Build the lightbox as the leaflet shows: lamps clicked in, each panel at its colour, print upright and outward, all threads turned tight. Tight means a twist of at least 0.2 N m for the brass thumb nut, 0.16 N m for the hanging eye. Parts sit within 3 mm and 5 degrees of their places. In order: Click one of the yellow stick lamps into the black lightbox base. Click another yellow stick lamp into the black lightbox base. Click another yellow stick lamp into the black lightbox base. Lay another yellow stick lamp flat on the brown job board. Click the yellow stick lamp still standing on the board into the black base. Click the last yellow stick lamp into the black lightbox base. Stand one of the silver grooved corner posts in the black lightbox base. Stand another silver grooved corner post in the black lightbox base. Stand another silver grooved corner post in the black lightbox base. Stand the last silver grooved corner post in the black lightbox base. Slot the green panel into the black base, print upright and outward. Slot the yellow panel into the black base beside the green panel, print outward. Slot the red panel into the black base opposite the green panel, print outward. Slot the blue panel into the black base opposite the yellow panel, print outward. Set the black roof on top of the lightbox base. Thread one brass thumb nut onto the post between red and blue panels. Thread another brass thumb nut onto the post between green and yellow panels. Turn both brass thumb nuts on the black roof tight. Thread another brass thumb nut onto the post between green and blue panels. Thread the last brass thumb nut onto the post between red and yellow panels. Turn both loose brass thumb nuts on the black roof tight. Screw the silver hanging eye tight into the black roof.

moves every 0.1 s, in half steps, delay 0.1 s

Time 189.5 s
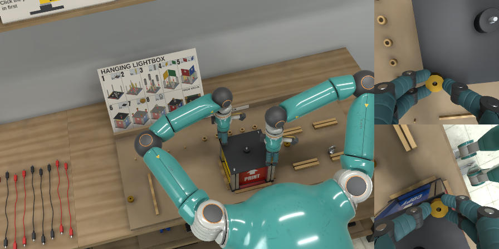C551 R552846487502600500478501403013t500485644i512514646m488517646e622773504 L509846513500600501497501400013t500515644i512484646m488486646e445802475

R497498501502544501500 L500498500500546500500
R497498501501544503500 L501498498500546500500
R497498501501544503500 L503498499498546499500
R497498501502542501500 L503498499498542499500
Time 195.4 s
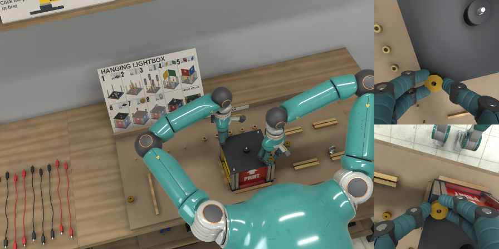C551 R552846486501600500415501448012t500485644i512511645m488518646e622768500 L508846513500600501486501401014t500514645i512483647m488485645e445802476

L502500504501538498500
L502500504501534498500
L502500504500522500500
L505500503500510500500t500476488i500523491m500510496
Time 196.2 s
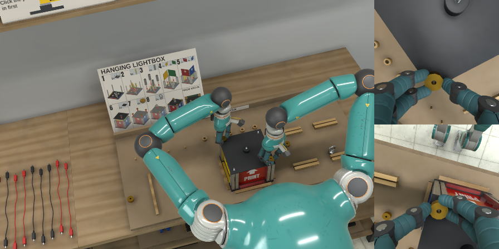C551 R552846486502600500415502448012t500485644i512510645m488518646e622768501 L508846513500600501466501406014t500515645i512482647m488486645e444803475

L506496501500488500500t500501500i500499500m500498500
L506496501500484500500t500502500i500497500m500497500
L506498501498472499500t500502500i500496500m500496500
L504500500499456497500t500505500i500495500m500495500e503492499
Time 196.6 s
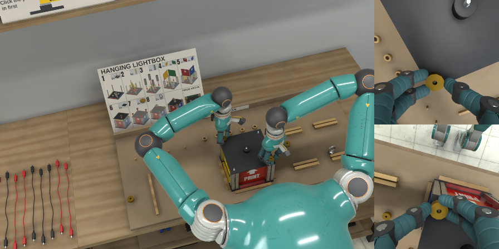C551 R552846486501600500415501448012t500485644i512511645m488518646e622768500 L508846513500600501476501403020t500518646i512480647m488483646e445803476

L502502501500438500500t500506500i500498500m500494501
L500504500500432500500t500504500m500494501
Ri500493497m500474488 L499502502500454500500m500497501
L499502502i500501499m500500501
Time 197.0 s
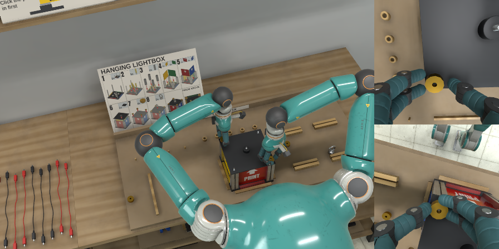C551 R552846486501600500415501448012t500485644i512511645m488518646e622768500 L509846513501600501520501402030t500524646i512477647m488476646e445801475

Lm500501500
hold
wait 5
Lt500495500i500504500m500505500
L499500502500498500500
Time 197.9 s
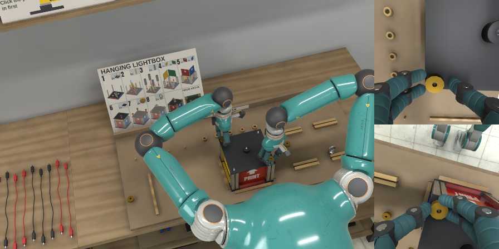C551 R552846486501600500415501448012t500485644i512511645m488518646e622768500 L509846513500600501521501402029t500523645i512478646m488477647e445801475

Lt500495500i500504500
L499500502500500500500t500495500i500505500m500505500
L499502502500504500500t500495500m500505500
L497500501500508500500t500499500i500501500m500501500
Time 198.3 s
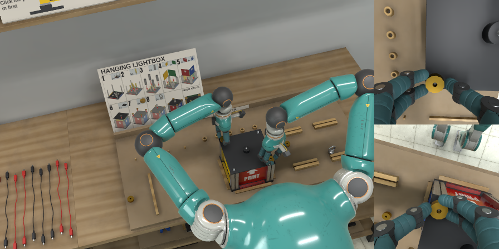C551 R552846486501600500415501448012t500485644i512511645m488518646e622768500 L509846513500600501522501402019t500518646i512482647m488482647e445801475

L497500501500522500500t500490496i500506497m500507497
L497502501500536500500t500481491i500514494m500514494e497502498
L499502502500540500500t500475487i500520492m500519492
L498500503500534500500i500518493
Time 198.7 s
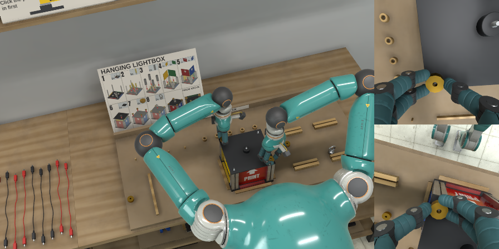C551 R552846486501600500415501448012t500485644i512511645m488518646e622768500 L509846513501600501502501400015t500516645i512484646m488484646e445802475

L498500503500520500500i500518493
hold
Ri500494498m500474487 L499500502500502500500
hold
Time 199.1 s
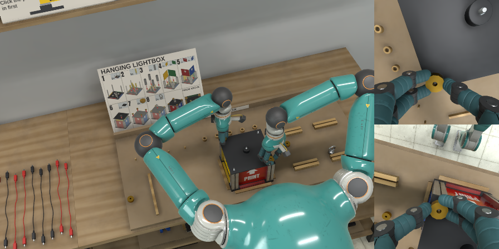C551 R552846486501600500415501448012t500485644i512511646m488518646e622768500 L509846513500600501490501401013t500516645i512484646m488486646e445802475

L501500503500504500500
L499500502500516500500
L499500502500530500500
L499500502500536500500
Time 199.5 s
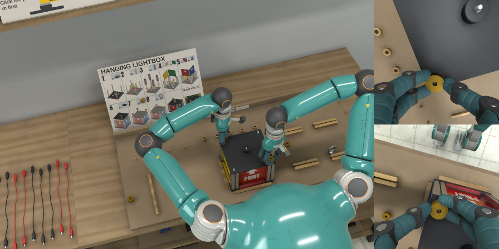C551 R552846486501600500415501448012t500485644i512511646m488518646e622768500 L508846513500600501479501402014t500516645i512484646m488486646e444803475

L501500503498532499500
L501500503498520499500
L503500502500510500500i500521491m500514494
hold
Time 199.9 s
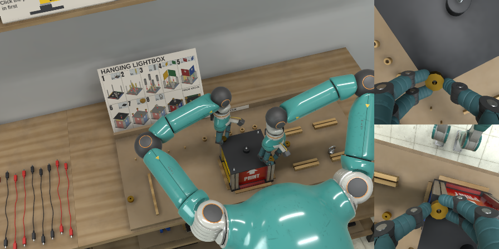C551 R552846486502600500415502448012t500485644i512511646m488518646e622768500 L508846513500600501465501406013t500516645i512483646m488488645e444804476

hold
Rt500511495i500497499m500486495 Lt500488495i500511496m500506497
Rt500501500i500499500m500499500 Lt500501500i500501500m500500501
Rt500498500i500502500m500501500 Lt500501500i500499500m500498500
Rt500498500i500503500m500502500 Lt500502500i500497500m500497500
Rt500497500i500504500m500503500 Lt500503500i500496500m500496500
Rt500492500i500513500m500508500 L503500499500498500500t500507500i500493500m500490500
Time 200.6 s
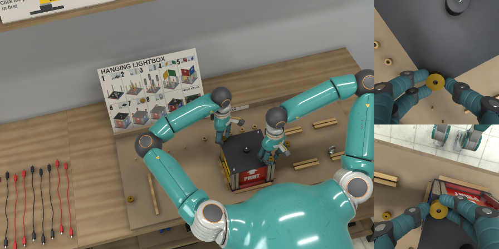C551 R552846486501600500415501448018t500482645i512513646m488520647e622768500 L508846513500600501464501407019t500519645i512480647m488486646e445804476

Rt500485500i500520500m500512500 Lt500508500i500495500m500489500
R498496503t500489500i500521500m500508500 L500498500500500500500t500506500m500489500
R502478501500496500500i500511500m500504500 L496480500t500502500m500495501
R504462505500490500500i500502500 L484460495500496500500m500499501e494474487
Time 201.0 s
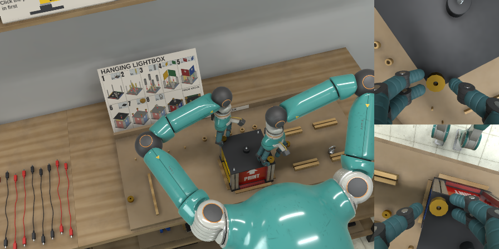C551 R552845487501600501415501448044t500470645i512532646m488530647e623768500 L508846513500600501464501407035t500527645i512475647m488474646e445803476

R513470522500466500500i500497500 L449464484500484500500
R521488538498442499500e533538520 L413480474498472499500
R524502549498430499500e534548525 L393488469498468499500
R525508552500426500500 L388488468500466500500
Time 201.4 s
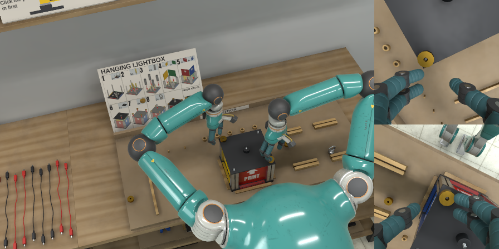C551 R555840493501600500434501425044t500469645i512531646m488530647e629774503 L495839509501600501478501402035t500526645i512475647m488475647e434800464

R529518550500426500500 L390486466500466500500
R529532550501426498500 L391486465499466502500
R527542549501426498500 L394488467499468502500
R526548550500426500500 L399490470500470500500e467492419
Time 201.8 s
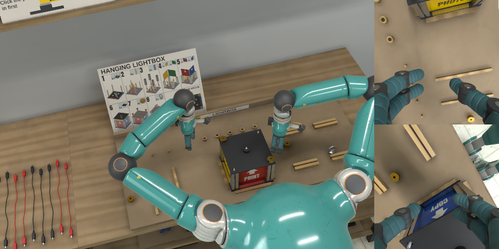C551 R561845503501600500484500401044t500469645i512530646m488530647e636783506 L471837502500600501503501400034t500526645i512475647m488475647e422800446

R526550550500426500500 L421492476500476500500
R529552550500424500500 L446492484499482502500
R529552550502424501500e520532502 L472496492
R526550550502426501500e520532502
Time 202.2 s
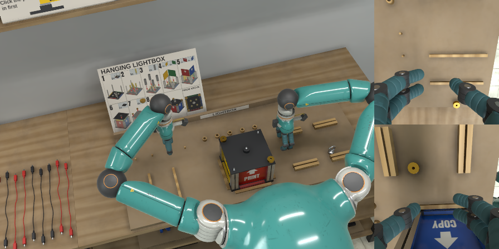C551 R567856514501600499538499408044t500469645i512530646m488530647e641792507 L456835498500600501519501402034t500526645i512475647m488475647e418799436

R525550548500428500500e517530503 L499500502500500500500
R524546545500432500500e514532504
R521536536502446501500e513524501
R513526524502464501500
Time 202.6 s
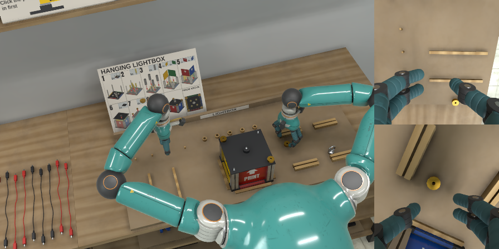C551 R572866524500600499578499438044t500469645i512530646m488530647e644798508 L455835498500600501519501402034t500526645i512475647m488475647e418799436

R507512511503480499500 L501500498
R502504504
hold
hold
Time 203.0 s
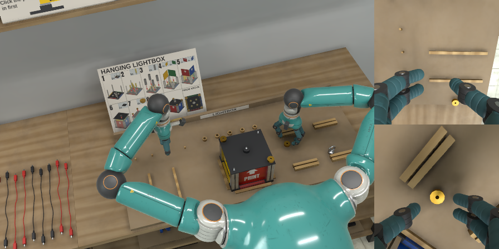C551 R573869526501600500586500448044t500469645i512530646m488530647e644799508 L455835498500600501519501402034t500526645i512475647m488475647e418799436

R499512502t500504500i500496500m500495500
R499526502497500501500
R499532502t500504500i500496500m500495500
R502532501t500504500i500496500m500496500
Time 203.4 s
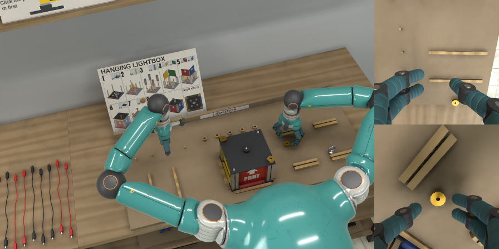C551 R573871527500600500586500448039t500472645i512528646m488527647e644801509 L455835498500600501519501402034t500526645i512475647m488475647e418799436

R500528500t500505499m500496499
R500522500t500502500m500498500
R500512500t500504499i500497499m500496499
Rt500509497i500493498m500492498
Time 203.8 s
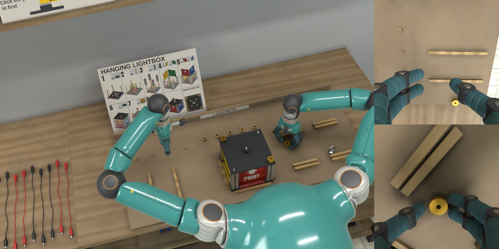C551 R573878527500600499586499448031t500476645i512524646m488523646e644804510 L455835498500600501519501402034t500526645i512475647m488475647e418799436

Rt500501500i500499500m500499500
Rt500497501i500501501m500503501
Rt500494503
Rt500501502i500498501m500498501
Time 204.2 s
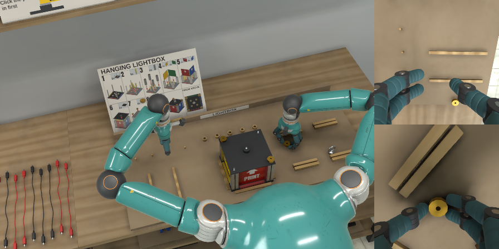C551 R573878527500600499586499448027t500478644i512522646m488521646e644804510 L455835498500600501519501402034t500526645i512475647m488475647e418799436

Ri500496500m500496500
Rt500506500m500495500
Rt500505500i500495500m500496500
R500498500t500506498i500497499m500496499
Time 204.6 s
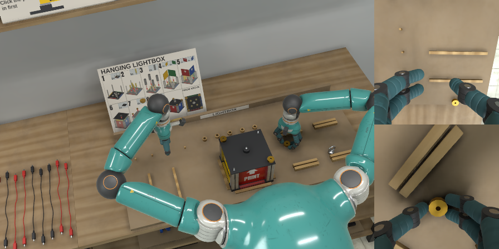C551 R573878527500600499586499448021t500481646i512519646m488519647e644804510 L455835498500600501519501402034t500526645i512475647m488475647e418799436

R500490500t500510496i500494498m500493498
R498482499500496500500t500511496i500493498m500492497
R494474499500478500500t500508497i500494498
R487468499502454501500m500492497
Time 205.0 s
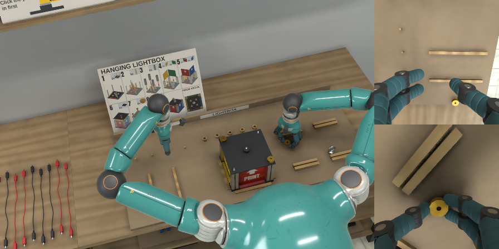C551 R573874527500600499589499454016t500484645i512517646m488518646e644802509 L456835498500600501519501402034t500526645i512475647m488475647e418799436

R479462497502436501500e487482502
R477458496500426500500m500493498
R475458495500422500500
R475460495500420500500
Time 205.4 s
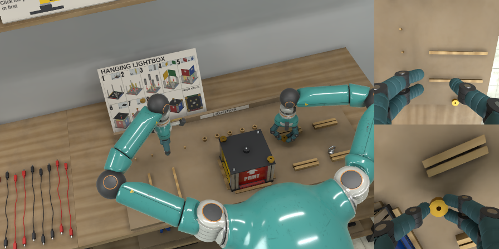C551 R568866526500600500600500505016t500484645i512517646m488517646e641799510 L455835498500600501519501402034t500526645i512475647m488475647e418799436

R474458496500418500500
R476458497500420500500e478488506
R477460496502420501500e479486504
R477464496502422501500e478492506
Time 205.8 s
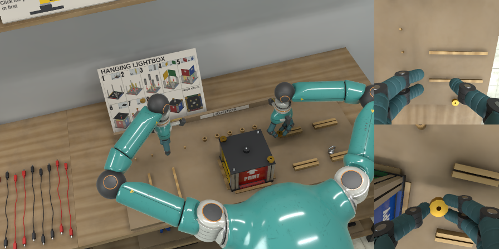C551 R563857525500600500580500560016t500484645i512517646m488517646e636797511 L455835498500600501519501402034t500526645i512475647m488475647e418799436

R475466495500420500500e478490506
R476470497500420500500t500506498
R474468496502418501500
R475470495501420498500
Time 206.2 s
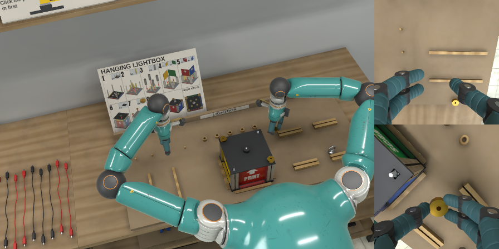C551 R557850524500600500531500595017t500483645i512517646m488517646e632796513 L455835498500600501519501402034t500526645i512475647m488475647e418799436

R477470496501422498500i500495499
R477470496500420500500
R477474496500420500500e479494504
R474476496500420500500
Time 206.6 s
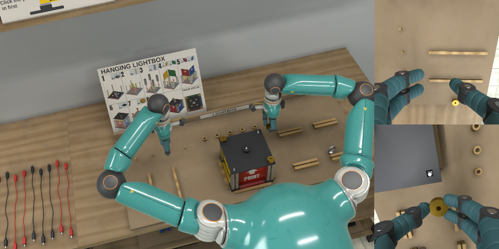C551 R552844523500600500473500596017t500483645i512517646m488517646e626795514 L456835498500600501519501402034t500526645i512475647m488475647e418799436

R474480496500420500500t500505498m500494498
R474484496500420500500i500496498m500495498
R479490497503422499500i500496499
R479492497502426501500
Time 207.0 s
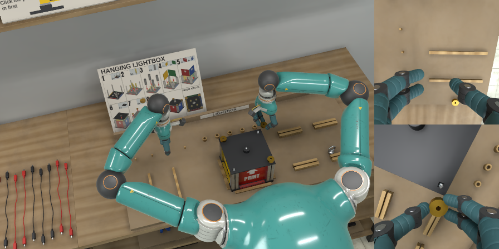C551 R547840522500600501424500565017t500483645i512517646m488517646e620797516 L455835498500600501519501402034t500526645i512475647m488475647e418799436

R483492497500442500500e485500502
R486494496500458500500t500507498m500494499
R492496498500478500500
Ri500495498
